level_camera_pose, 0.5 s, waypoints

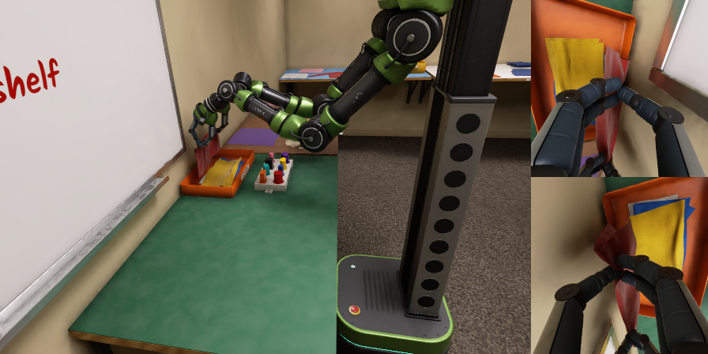R -241 433 1310, -31 95 9, 91 33 -27, 0, tips 0 -7 143, 12 6 145, -12 8 145. L -275 432 1159, -32 95 4, -94 -33 11, 0, tips 0 6 143, 12 -6 145, -12 -6 145. Base. Camera 614, -3 46 89, 100 6 0
R440608577469595509591533473000t500500500i500500500m500500500 L431608540468595504406467511000t500500500i500500500m500500500 B500500500

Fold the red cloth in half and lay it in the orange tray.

R438617578466594510590535473000t500503499i500498499m500498500 L429616540465593504407464511000t500498500i500501500m500501500
